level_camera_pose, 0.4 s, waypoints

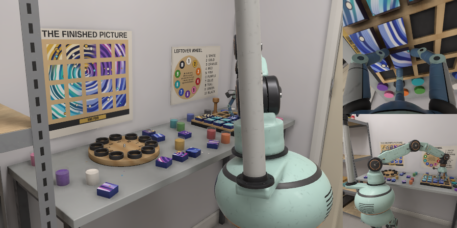R 366 403 1553, -1 100 -2, 0 2 100, 54, tips 0 -35 146, 30 17 146, -30 17 146. Base. Camera 1297, 1 25 97, 100 -2 0
R592601638499600498500502600054t500500500i500500500m500500500 B500500500

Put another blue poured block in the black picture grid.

R587586633499600499499501600062t500497500i503502500m496503500
